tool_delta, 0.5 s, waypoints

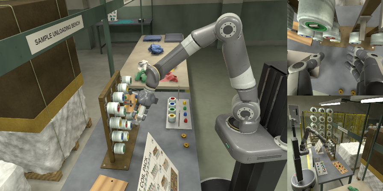R -65 679 919, -38 91 -16, 8 20 98, 67, tips 0 -46 176, 30 43 178, 0 45 178, -30 44 178. Base. Camera 902, -3 50 87, 100 5 0

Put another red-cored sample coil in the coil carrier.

R534479529503526509499t500500500i500500500m500499500r500500500 B500500500
